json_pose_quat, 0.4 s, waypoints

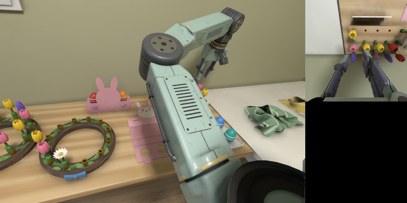R 540 -551 154, 21 -14 -97, 56 83 0, 36. Camera 311 132 455, 49 -66 -58, -77 -64 8
{"arm": {"position": [0.540, -0.551, 0.154], "rotation": [0.124, 0.292, 0.948, -0.036], "gripper": 0.036}}

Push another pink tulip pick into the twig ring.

{"arm": {"position": [0.539, -0.562, 0.138], "rotation": [0.126, 0.292, 0.947, -0.039]}}
